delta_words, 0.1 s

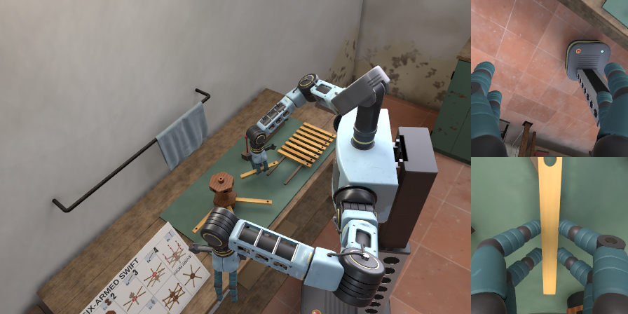R -39 1335 1156, 0 100 0, 39 0 -92, 11, tips 19 -13 130, 19 14 130, -19 14 130, -19 -14 130. L -115 921 447, 0 100 0, 17 0 99, 112, tips 19 66 131, 19 -66 131, -19 -66 131, -19 66 131. Base. Camera 1404, -8 73 68, 99 11 0

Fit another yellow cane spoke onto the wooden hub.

R left 28 up 1 near 11 ccw 12 close 11t500518491i500470483m500470483r500530482 L right 0
